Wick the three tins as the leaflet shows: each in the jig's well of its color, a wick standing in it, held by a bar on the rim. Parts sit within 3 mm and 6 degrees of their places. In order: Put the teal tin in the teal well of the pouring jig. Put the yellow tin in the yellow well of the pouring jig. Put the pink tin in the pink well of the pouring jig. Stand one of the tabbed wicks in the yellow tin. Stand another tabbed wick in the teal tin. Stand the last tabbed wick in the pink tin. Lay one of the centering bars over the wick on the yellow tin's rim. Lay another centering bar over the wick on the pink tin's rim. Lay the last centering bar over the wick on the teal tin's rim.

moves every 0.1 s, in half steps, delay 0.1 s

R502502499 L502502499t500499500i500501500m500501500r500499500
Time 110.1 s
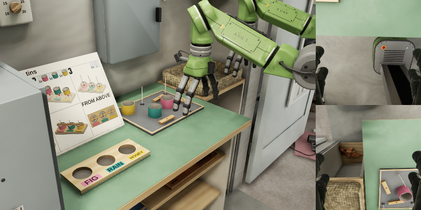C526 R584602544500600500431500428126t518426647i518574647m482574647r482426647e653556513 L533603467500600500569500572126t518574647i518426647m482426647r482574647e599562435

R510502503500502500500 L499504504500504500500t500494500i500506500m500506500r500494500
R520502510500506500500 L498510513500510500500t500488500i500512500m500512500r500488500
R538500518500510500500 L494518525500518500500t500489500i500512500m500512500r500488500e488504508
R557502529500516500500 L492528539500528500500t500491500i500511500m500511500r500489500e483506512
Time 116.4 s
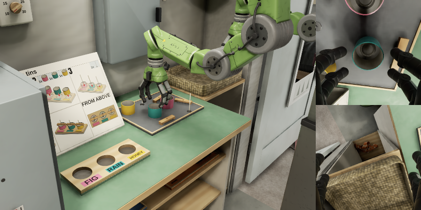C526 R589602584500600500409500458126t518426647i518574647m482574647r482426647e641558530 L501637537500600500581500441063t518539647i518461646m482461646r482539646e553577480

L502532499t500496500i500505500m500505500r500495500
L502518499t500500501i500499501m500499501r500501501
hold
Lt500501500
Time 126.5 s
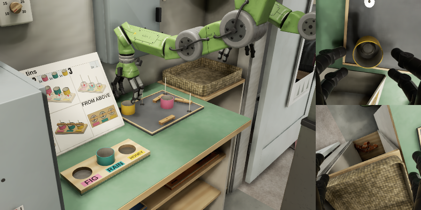C526 R589602584500600500409500458126t518426647i518574647m482574647r482426647e641557529 L473635543500600500581500442065t518541646i518460646m482459646r482540646e532565494

L501540497t501500500i500501500m500501500r500499500
L502532499t500496500i500506500m500506500r500494500
L502518499t500500501i500498500m500499500r500502500
Lt500499500
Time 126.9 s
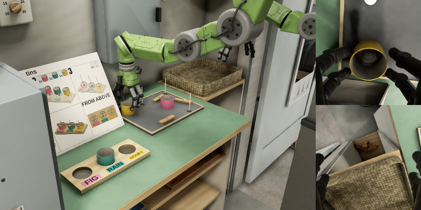C526 R589602584500600500409500458126t518426647i518574647m482574647r482426647e641557529 L473643543500600499581500442056t519537646i518465646m482465646r482535646e531567495

Lt500501500
Lt500497499i500503500m500503500r500497500
Lt500495500i500505500m500505500r500495500
hold
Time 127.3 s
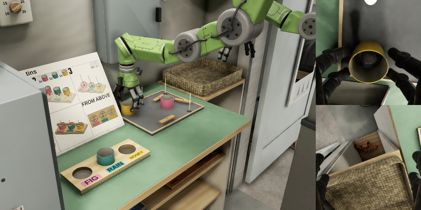C526 R589602584500600500409500458126t518426647i518574647m482574647r482426647e641557529 L473644543500600500581500442056t518536647i518464646m482465646r482536646e531567494

Lt500495500i500505500m500505500r500495500
Lt500495500i500505500m500505500r500495500
Lt500495500i500505500
Lt500499500i500501500m500502500r500499500
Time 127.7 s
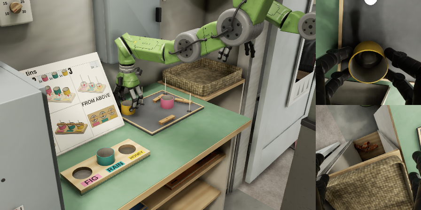C526 R589602584500600500409500458126t518426647i518574647m482574647r482426647e641557529 L473644543500600500581500442044t518530647i518470647m482470647r482530646e531567494

Lt500496499i500506499m500507499r500494499
Lt500492498i500512497m500512497r500489498
Lt500490497i500514496m500515496r500486496
Lr500487497
Li500512497m500513497
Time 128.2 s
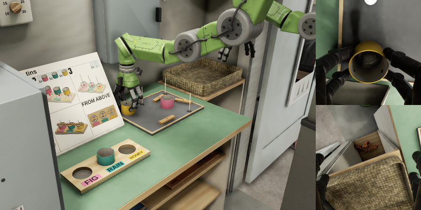C526 R589602584500600500409500458126t518426647i518574647m482574647r482426647e641557529 L473644543500600500581500442040t519528646i518472646m482471646r482529646e531567494

hold
hold
L501482497
L503462496
L504438491
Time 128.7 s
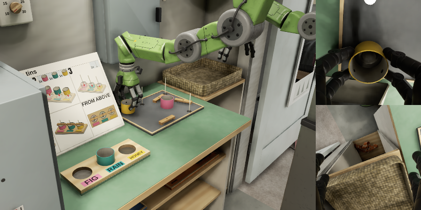C526 R589602584500600500409500458126t518426647i518574647m482574647r482426647e641557529 L473641543500600500581500441040t519528646i518472646m482471646r482529646e531567494

L508420482
L512412464
L519420444e524498466
L526446424e534510454
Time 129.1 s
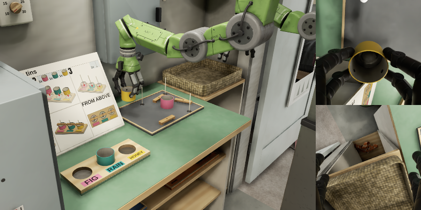C526 R589602584500600500409500458126t518426647i518574647m482574647r482426647e641557529 L475624537499600500581501442040t519528646i518472646m482471646r482529646e535565490

Re498508501 L531470407
L530490398
L527498396
L519502395
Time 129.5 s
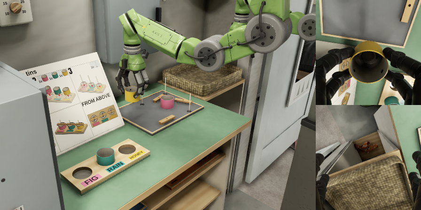C526 R589602584500600500409500458126t518426647i518574647m482574647r482426647e641558530 L481618517499600501581501442040t519528646i518472646m482471646r482529646e545568478

L510504391
L501502392
L495504393
L490514396497500499500
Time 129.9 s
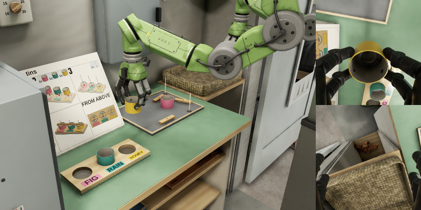C526 R589602584500600500409500458126t518426647i518574647m482574647r482426647e641558530 L482618494499600501581501441040t519528646i518472646m482471646r482529646e553570469

L488526401
L488542422
L491556443
L495566462
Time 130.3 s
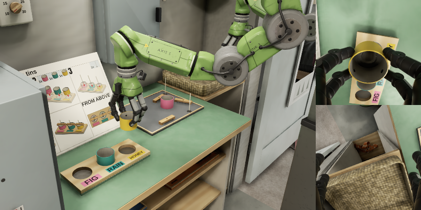C526 R589602584500600500409500458126t518426647i518574647m482574647r482426647e641558530 L479625476500600500581500441040t519528646i518472646m482471646r482529646e555573465

L496568477
L500558488
L500542496
L502522499
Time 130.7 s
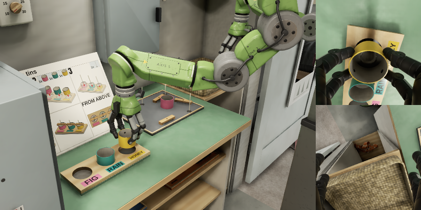C526 R589602584500600500409500458126t518426647i518574647m482574647r482426647e641558530 L479637471500600500581500441040t519528646i518472646m482471646r482529646e555577464

hold
hold
hold
L499512498
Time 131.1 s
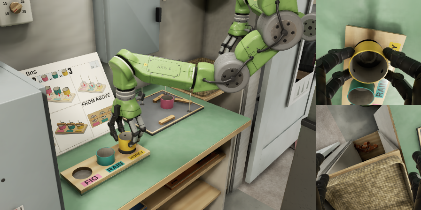C526 R589602584500600500409500458126t518426647i518574647m482574647r482426647e641558530 L479639471500600499581500441040t519528646i518472646m482471646r482529646e555578464

L499522498498500501500
L499526498
L500524500500500500500t500494499i501509498m501510498r501490498
L502516499t500498499i500503499m500503499r500497499
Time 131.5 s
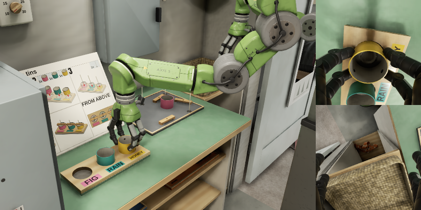C526 R589602584500600500409500458126t518426647i518574647m482574647r482426647e641558530 L478643471500600498581499441040t519528646i518472646m482471646r482529646e555578464

Lt500501500i500499500m500499500r500501500
L502502499t500501500i500499500m500499500r500501500
Lt500502500i500498500m500498500r500502500
Lt500502500i500498500m500498500r500502500
Lt500506500i500494500m500495500r500505500
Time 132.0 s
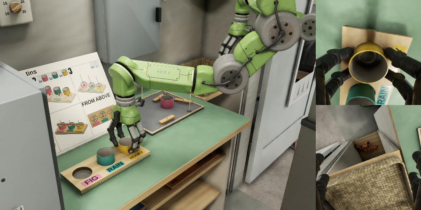C526 R589602584500600500409500458126t518426647i518574647m482574647r482426647e641558530 L478644471500600499581500441044t519530646i518470646m482469646r482531646e555579464

Lm500495500
hold
hold
hold
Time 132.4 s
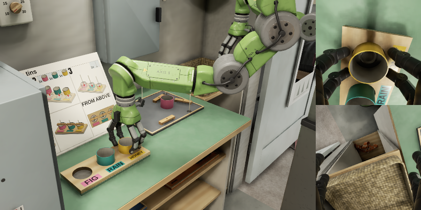C526 R589602584500600500409500458126t518426647i518574647m482574647r482426647e641558530 L478644471500600499581500441055t519536646i518465646m482464646r482535646e555579464

Lt499500500
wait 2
L501484502t500502500i500498500m500498500r500503500
L504466507t500503500i500497500m500497500
L514458533t500505500i500495500m500495500r500505500e507496505
L527464561e514496508
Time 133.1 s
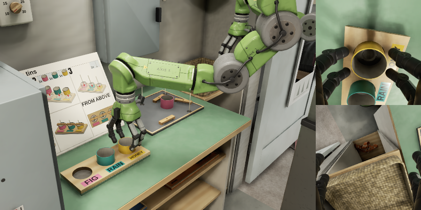C526 R589602584500600500409500458126t518426647i518574647m482574647r482426647e641558530 L479640472499600499581500441058t518537646i518463646m482463646r482537646e555578464

L535476583e515496510
L539490595
L540498599
L542498600
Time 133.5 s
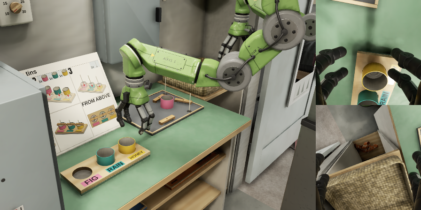C526 R589602584500600500409500458126t518426647i518574647m482574647r482426647e641558530 L485635488499600498581500441065t518541646i518460646m482459646r482540646e559577466

L542498600
L542498600
L540496601503500498500
L540496601
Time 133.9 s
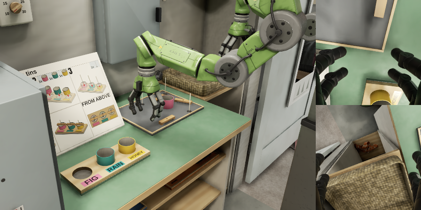C526 R589602584500600500409500458126t518426647i518574647m482574647r482426647e641558530 L494634510499600498581499442065t518541646i518460646m482459646r482541646e559576469

L542498600
L540498601
L540496601
L541496598
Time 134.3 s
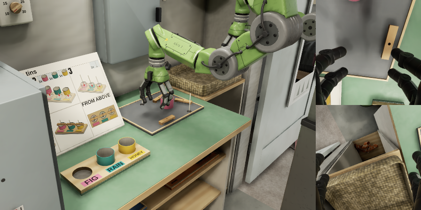C526 R589602584500600500409500458126t518426647i518574647m482574647r482426647e641558530 L503633532500600499581499441065t518541646i518459646m482459646r482541646e556574477

L538496593
Re500498500 L536498585e489494550
L526498563
L518498540
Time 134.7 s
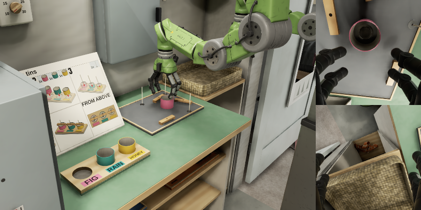C526 R589602584500600500409500458126t518426647i518574647m482574647r482426647e641558530 L511632552500600498581499442065t518541646i518459646m482459646r482541646e553571488

L508500518
L503500505
hold
hold
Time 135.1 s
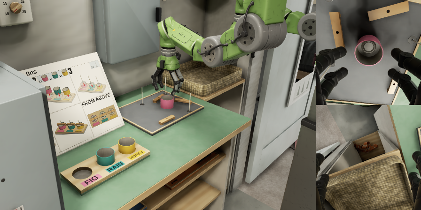C526 R589602584500600500409500458126t518426647i518574647m482574647r482426647e641557530 L513631558500600499581499442065t518541646i518459646m482459646r482541646e552570492

L501518497503500501500
L503534496t500497500i500503500m500503500r500497500
L503544496
L501544497t500494500i500509500m500509500r500491500
